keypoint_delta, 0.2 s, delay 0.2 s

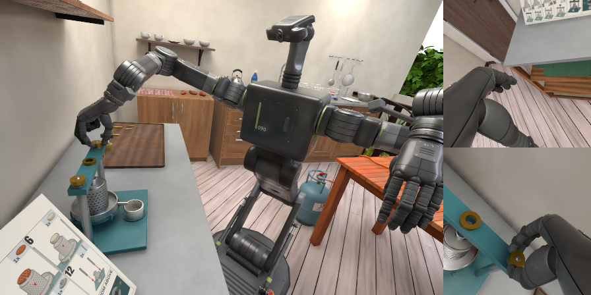R -340 305 588, -1 100 -1, -88 -1 -47, 18, tips 12 29 124, 23 59 124, 8 66 125, -10 43 56, -22 42 51. L 366 241 340, 0 100 0, 60 0 80, 96, tips 15 12 123, 21 -106 124, 4 -106 125, -13 -107 122, -28 -104 102. Base. Camera 535, 5 42 91, 99 -13 0

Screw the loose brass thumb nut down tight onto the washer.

R497500501489499492512499511t511532487i498490496m497481491r500500500l500500500 L500500501 B500500500
